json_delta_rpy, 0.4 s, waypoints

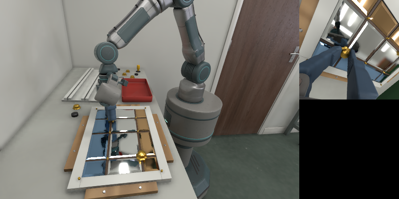R 487 279 33, -6 19 -98, -31 93 20, 22. Base. Camera 440 808 405, -17 -86 -48, -99 15 8

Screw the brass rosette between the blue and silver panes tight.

{"arm": {"position": {"x": 5.7, "y": 0.9, "z": -0.5}, "rotation": {"roll": 0.5, "pitch": 0.3, "yaw": -33.2}, "grip": 0.00}, "base": {"forward": 0.1, "left": 0.0, "turn_left": 0.0}}
